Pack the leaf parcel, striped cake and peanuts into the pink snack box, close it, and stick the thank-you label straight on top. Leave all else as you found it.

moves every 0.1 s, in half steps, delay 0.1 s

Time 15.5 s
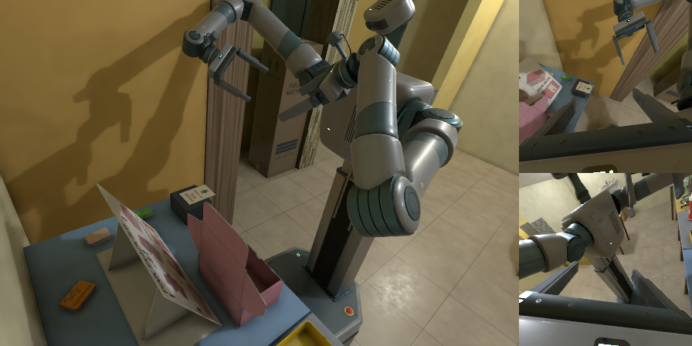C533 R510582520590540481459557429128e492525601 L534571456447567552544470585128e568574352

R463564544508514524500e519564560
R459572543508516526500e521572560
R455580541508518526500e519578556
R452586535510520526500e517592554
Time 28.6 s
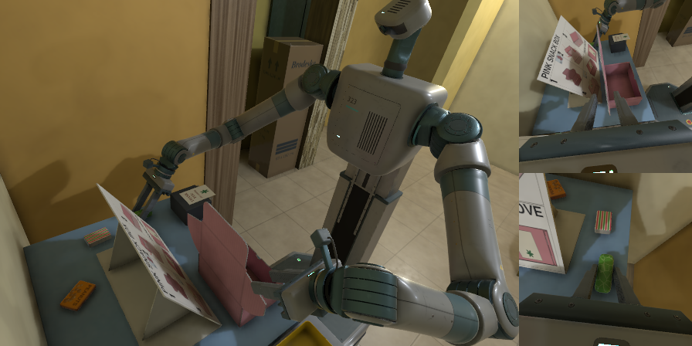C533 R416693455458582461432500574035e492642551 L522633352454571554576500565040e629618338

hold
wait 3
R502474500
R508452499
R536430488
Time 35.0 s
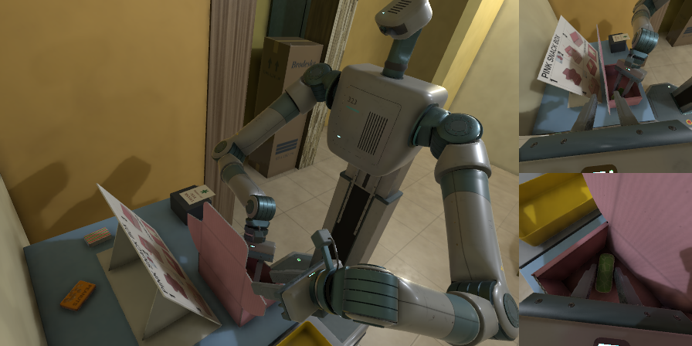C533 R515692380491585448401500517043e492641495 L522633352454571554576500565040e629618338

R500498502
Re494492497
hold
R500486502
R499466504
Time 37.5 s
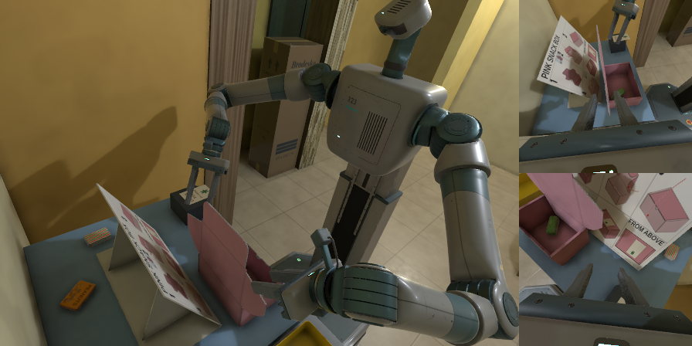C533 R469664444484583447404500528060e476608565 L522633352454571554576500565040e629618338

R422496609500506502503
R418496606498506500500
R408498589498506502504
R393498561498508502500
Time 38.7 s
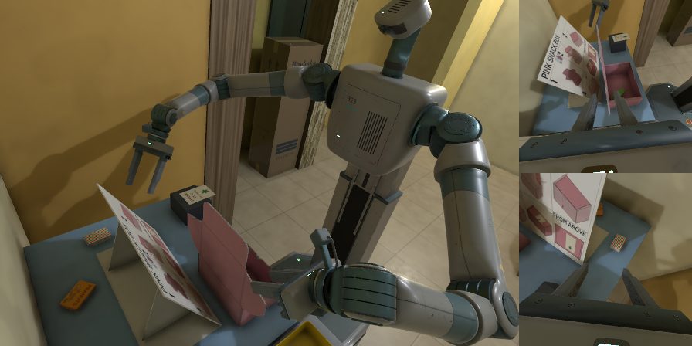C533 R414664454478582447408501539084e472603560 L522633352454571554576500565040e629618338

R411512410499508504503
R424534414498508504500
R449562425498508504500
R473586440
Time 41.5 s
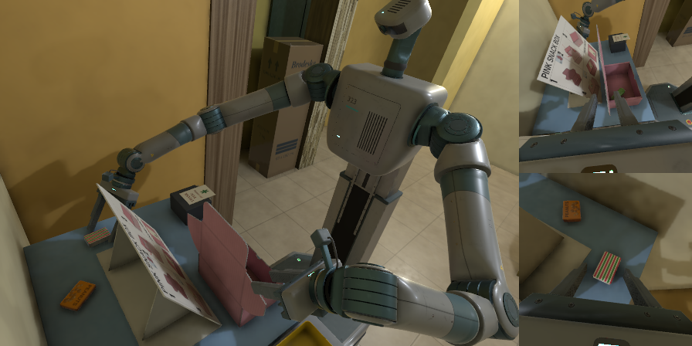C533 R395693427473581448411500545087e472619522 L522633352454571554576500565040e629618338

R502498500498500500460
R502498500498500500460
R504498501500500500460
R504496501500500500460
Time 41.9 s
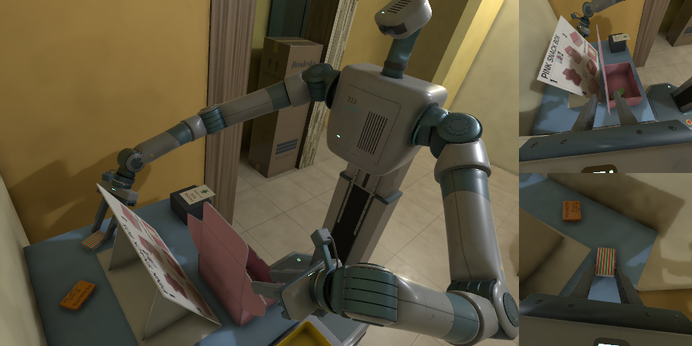C533 R395693427473581447411500545046e472619522 L522633352454571554576500565040e629618338

R504496502500500500460
R502496502500500500490
R502496502500500500490
R502496500500500500490
hold
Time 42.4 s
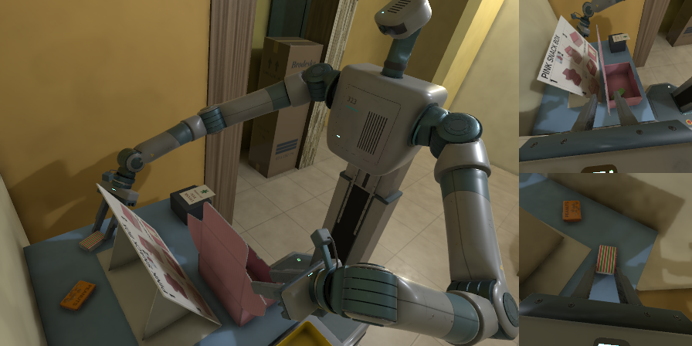C533 R395693428474581447411500545044e472619522 L522633352454571554576500565040e629618338

hold
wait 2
R504496501500500500518
hold
hold
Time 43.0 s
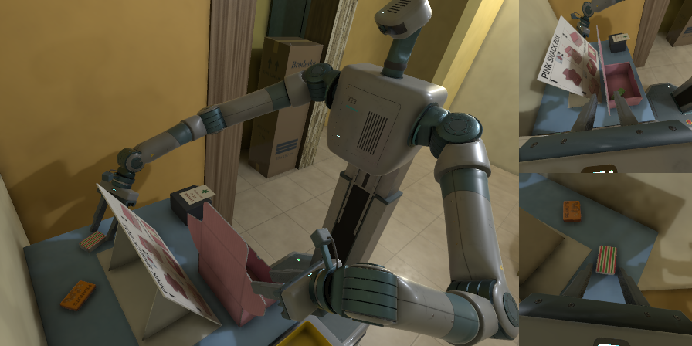C533 R395693427474581447411500545062e472619522 L522633352454571554576500565040e629618338

R502498502
R499498496500498500500
R492496483498492502500
R488496470498486502500
R484496466498484502500
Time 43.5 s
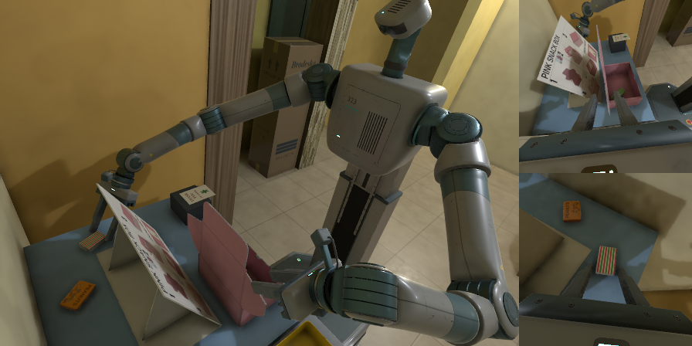C533 R394693426475581447410500544062e472619520 L522633352454571554576500565040e629618338

R488496468498486502500
hold
hold
hold
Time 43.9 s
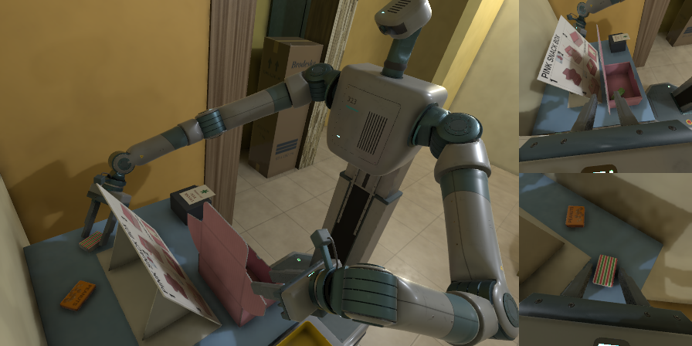C533 R392693421479580444407500536062e472618509 L522633352454571554576500565040e629618338

R501496504500500500460
R502498502500500500460
R502496500500500500460
R504496501500500500490
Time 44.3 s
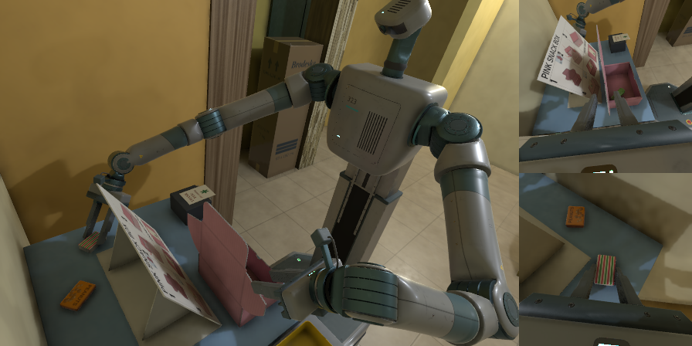C533 R391693421479580444407500536044e472617509 L522633352454571554576500565040e629618338

R504496501500500500490
R504496502500500500490
hold
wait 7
R506476503
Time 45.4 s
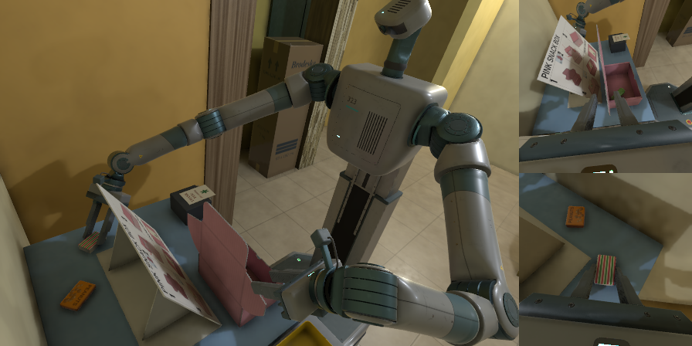C533 R391693421479580444407500535044e472617509 L522633352454571554576500565040e629618338

R509454507
R523438525
R543438546500500500500
R564448569500502500500
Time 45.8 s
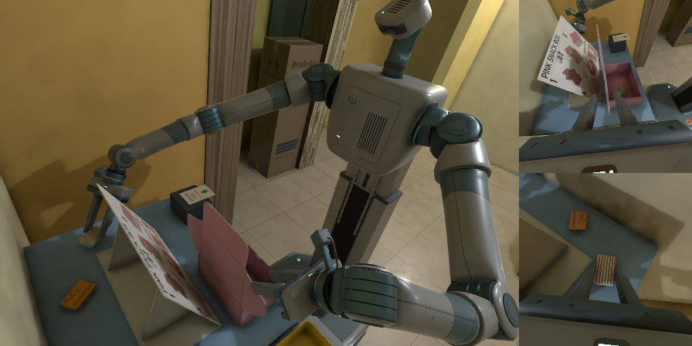C533 R394684424478580444407499536044e470615521 L522633352454571554576500565040e629618338

R578456583
R587464592500502498500
R589466594501502496500
R589468594
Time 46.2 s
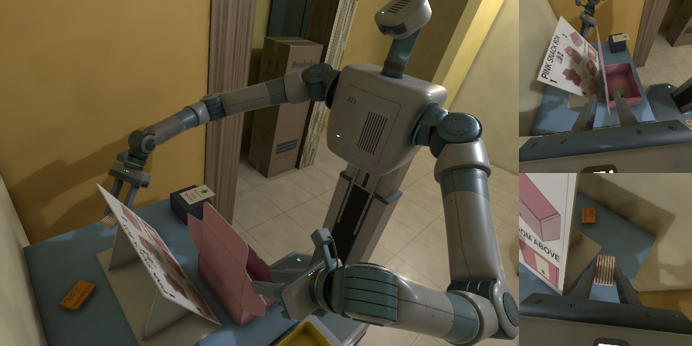C533 R408678439477580445408499538044e471612547 L522633352454571554576500565040e629618338

R589468592502502496500
R589468594
R589466594502502498500
R589466594500502498500
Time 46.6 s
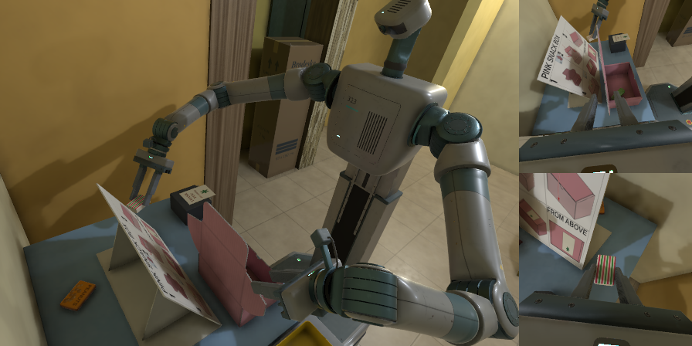C533 R423672455476581446408499540044e476606568 L522633352454571554576500565040e629618338

R589466592500502498500
R597468581502502496500
R605468564502502498500
R610474524502504498500
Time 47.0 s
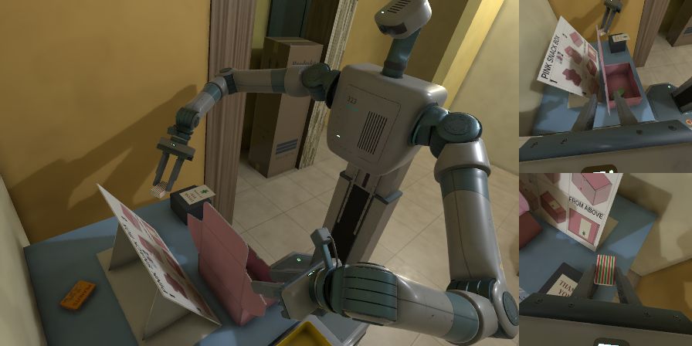C533 R439667470476582447409500541044e483596585 L522633353454571554576500565040e629618338

R609480480502504498500
R601488436502504496500e482542455
R590494411e469562424
R579496399502502498500
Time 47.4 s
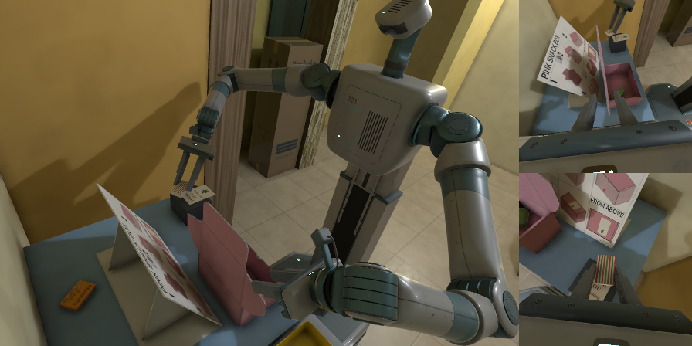C533 R457664462476583449410500544044e481599581 L522633352454571554576500565040e629618338

R580498395502502500500
R578496395502504500500
R580496397
R578496397
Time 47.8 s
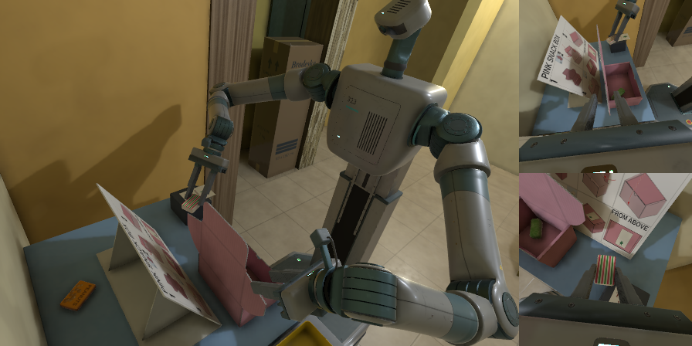C533 R470664444475583451411500545044e477614561 L522633352454571554576500565040e629618338

R578498397500502500500e491564364
R578498397502504498500e496558358
R578498397e502550357
R578498397
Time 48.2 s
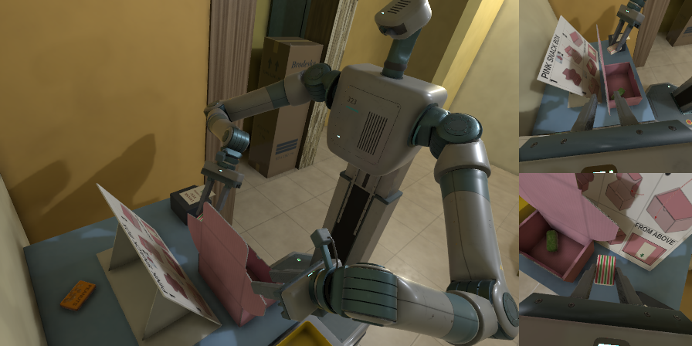C533 R484664426475584452412500547044e476625537 L522633352454571554576500565040e629618338

R578498397500502500500
R577496399500504500500
R577496401
R567496414502504500500
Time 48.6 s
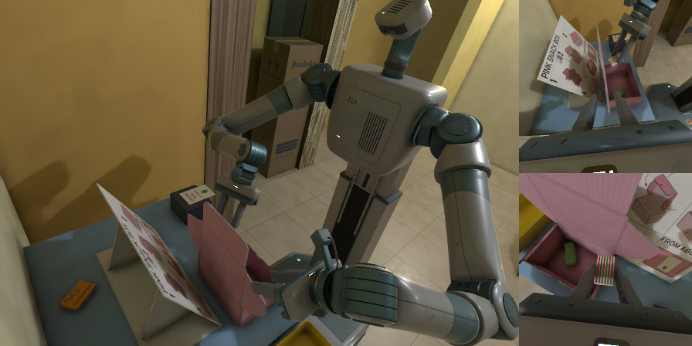C533 R497664407474584453413500549044e480632513 L522633352454571554576500565040e629618338

R553496430
R536498458
R517498480
hold
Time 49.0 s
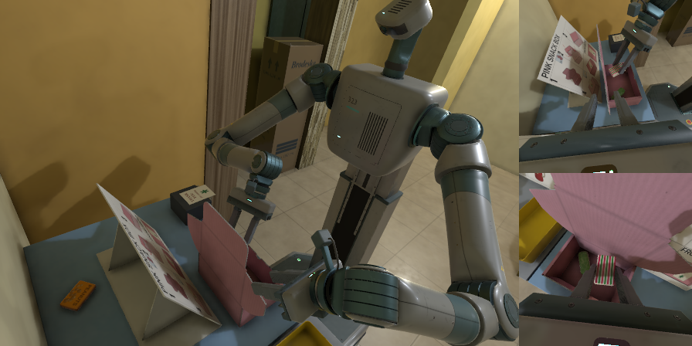C533 R504664398473585454413500550044e484634500 L522633352454571554576500565040e629618338

hold
hold
hold
hold
hold
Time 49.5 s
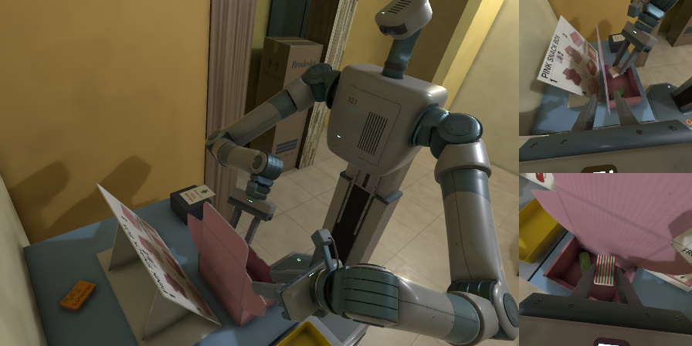C533 R504664397474585454413500549044e484634500 L522633352454571554576500565040e629618338

R498498504
hold
hold
hold
R500520500
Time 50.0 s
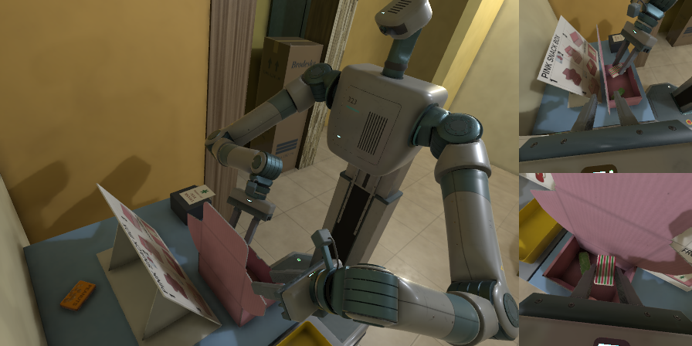C533 R504664398474585454413500549044e484634500 L522633352454571554576500565040e629618338

R496544499
R494578497
R492596497e519532527
R492600497e521532525
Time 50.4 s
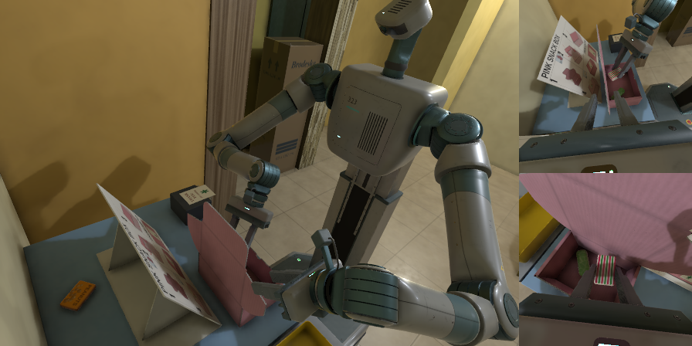C533 R503676397474585454413500549044e487638503 L522633352454571554576500565040e629618338

R492588499e520528521
R496570499e516524514
R500552502
R502530502
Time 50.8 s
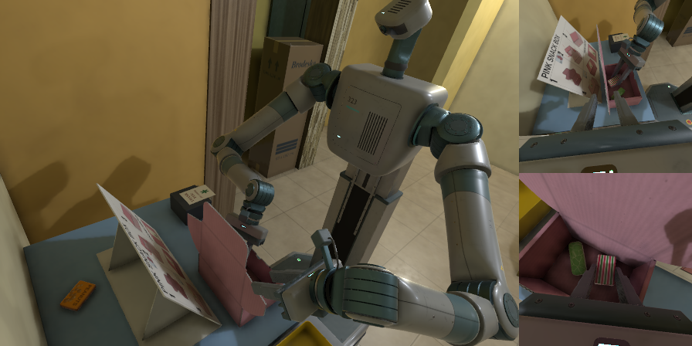C533 R502690396474585454413500549044e490642506 L522633352454571554576500565040e629618338

hold
hold
hold
R499500504502502498510
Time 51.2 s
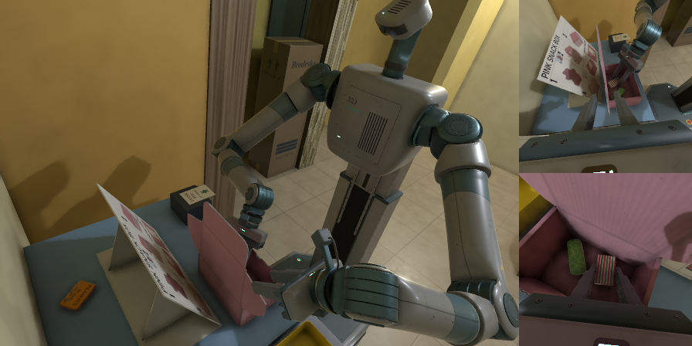C533 R502691396473584453413500550044e490643507 L522633352454571554576500565040e629618338

R499500504502502498508
hold
R500498502500500500500
R502498502
hold
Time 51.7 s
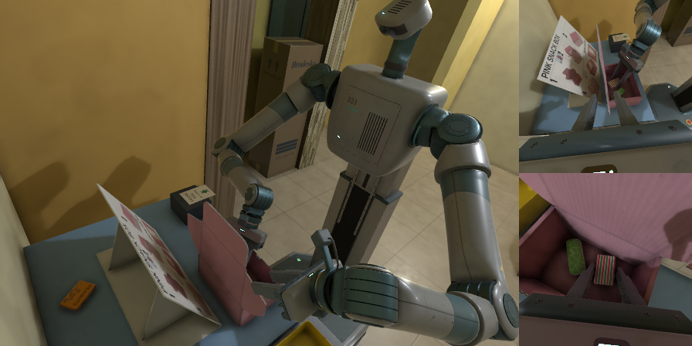C533 R502692396474585454414500550052e490643506 L522633352454571554576500565040e629618338

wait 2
R504474502
R505448505
R509410507
R510390515
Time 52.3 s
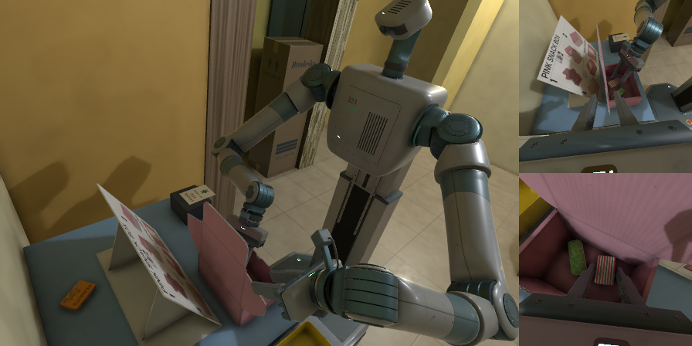C533 R502686396474585454414500550052e489641505 L522633352454571554576500565040e629618338

R503378527500498500500
R491386541500496502506
R465420568498494502500e454454559
R444458590496492501505e456460609
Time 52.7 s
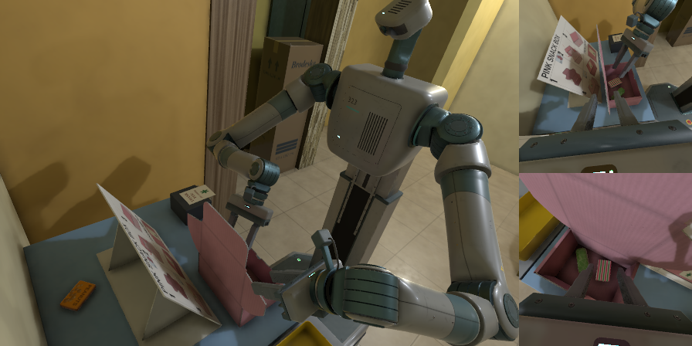C533 R503669400474584453413500549058e484636505 L522633352454570554576500565040e629618338

R424488605494492501500e461462648
R418500606494490501504e472460660
R408506601494490503500e480454659
R404510593494490503505e489448650
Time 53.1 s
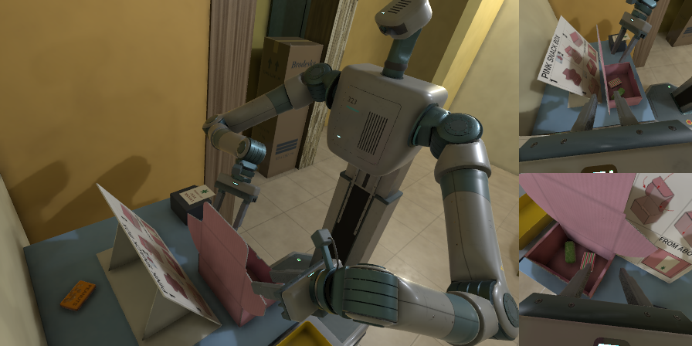C533 R489664419476582449410501544067e477627534 L522633352454571554576500565040e629618338

R395516581494490503500e495444636
R392520573494490503505
R387522566494490501500
R385522564494490501504
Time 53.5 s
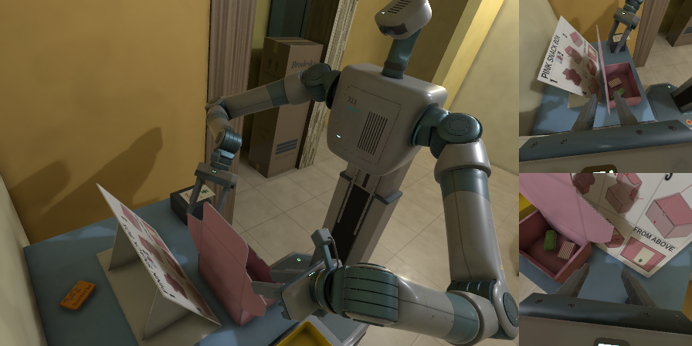C533 R471667432477580444408501538077e476617556 L522633352454571554576500565040e629618338

R383524562494492503500
R385524562494492503505
R385524562494492503500
R385524562494490503504e500462532
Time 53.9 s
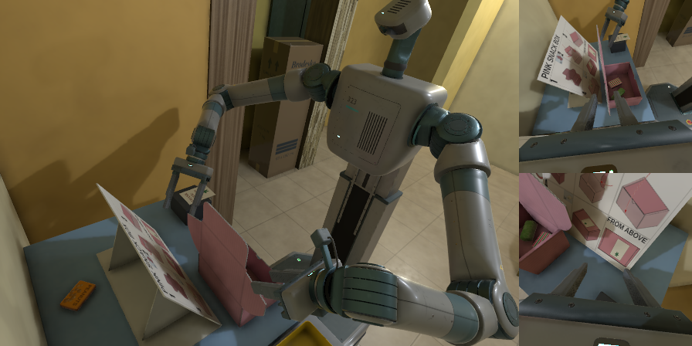C533 R453671442480578441406501534086e477611566 L522633352454571554576500565040e629618338

R385524560494490503500
R388522558494492503503
R405518550496494503500
R428514539496494503500
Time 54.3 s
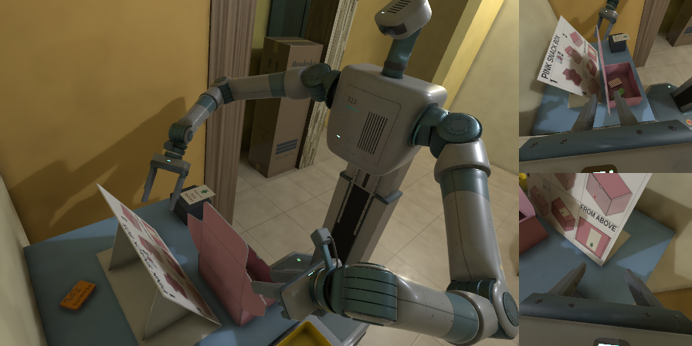C533 R430677454483575436404501527093e478605571 L522633352454571554576500565040e629618338

R459506523
hold
hold
R502498500
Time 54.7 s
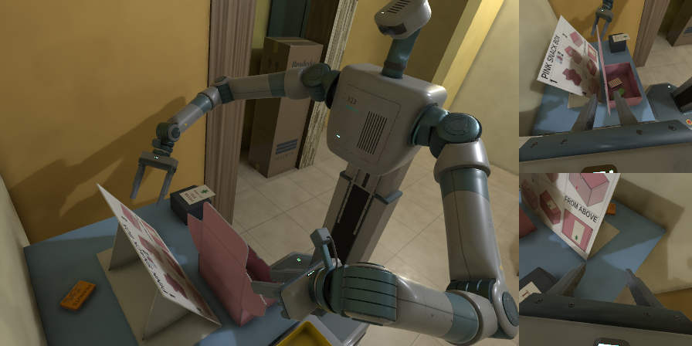C533 R423678458484574435403501525093e478605571 L522633352454571554576500565040e629618338

hold
hold
Re504516497
Re511532495
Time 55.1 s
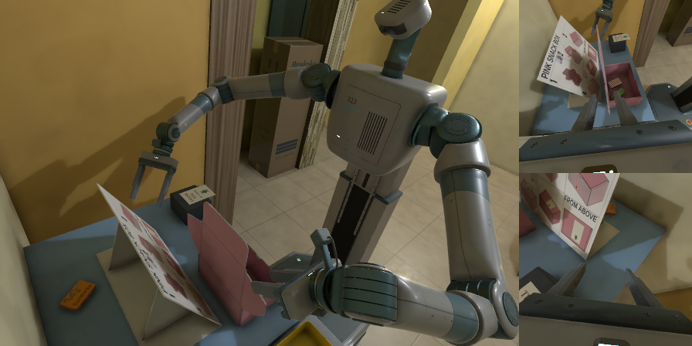C533 R422678458483574435403500525093e478606571 L522633352454571554576500565040e629618338

Re517544496
Re519550492
R502498500e519552490
Re522554489
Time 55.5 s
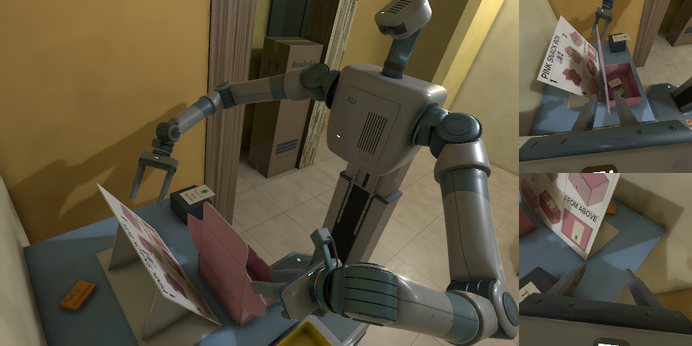C533 R423678458484574435403501525093e481613571 L522633352454571554576500565040e629618338

Re522556487
Re524558483
Re525560479
Re527560475
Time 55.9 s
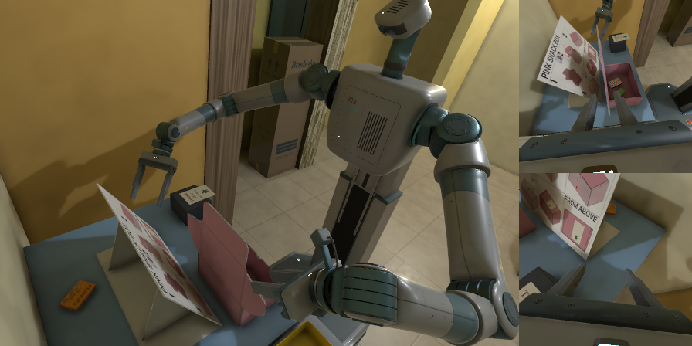C533 R423678458484574435403501525093e484620570 L522633352454571554576500565040e629618338

Re528562471
Re528562467
Re526558467
hold
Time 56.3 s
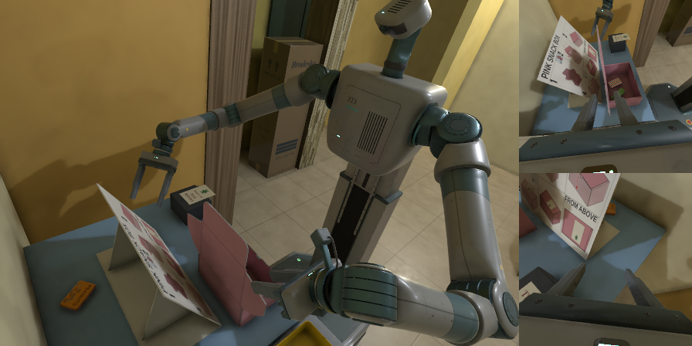C533 R423678458484574435403501525093e491633565 L522633352454571554576500565040e629618338

hold
R502498500
hold
hold
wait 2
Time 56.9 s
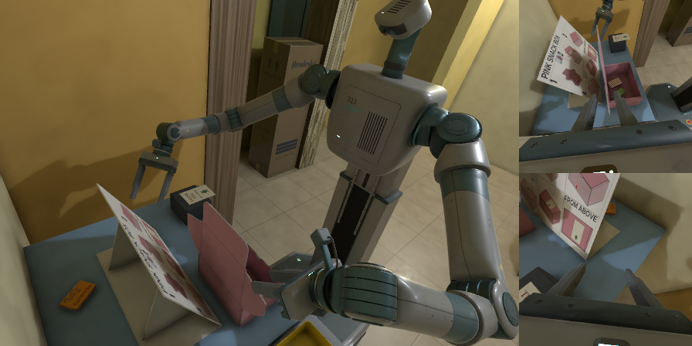C533 R423678457483574435403500525093e492635564 L522633352454571554576500565040e629618338

hold
L504498502 B501499501
L506498503 B502497502
L508498503500502500500 B504496503
L507498505 B504496503
L507498505 B505495504
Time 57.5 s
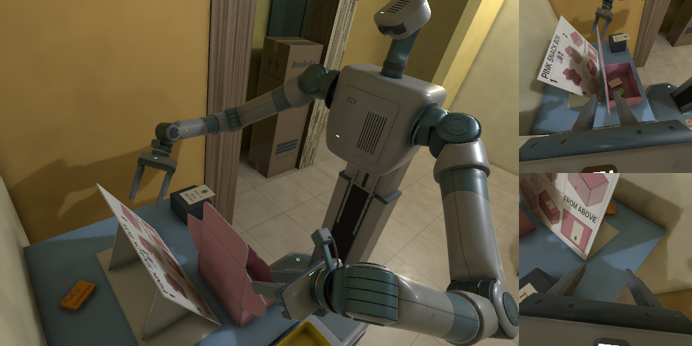C533 R421678456484574435403500525093e489635563 L522633352454571554576500565040e629618338

L511500508500502500500 B506494505
L513498508 B507494505
L513500508500504500500 B507493505
L513498508 B507492506
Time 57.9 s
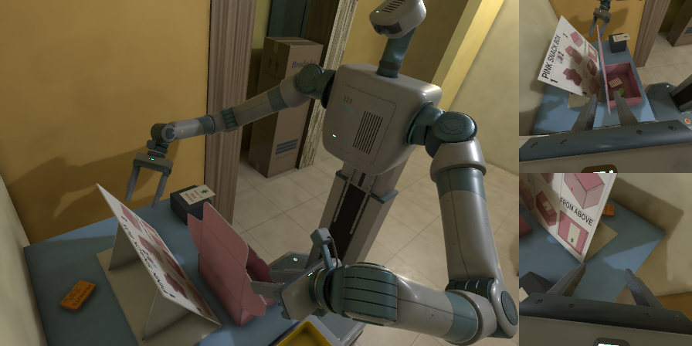C533 R418678454485574435403500523093e484635562 L522633352454571554576500565040e628618338

L515498510500504500500 B508491508
L515498510500504500500 B509491508
L516498511500504500500 B510490508
L516498511500504500500 B510489508
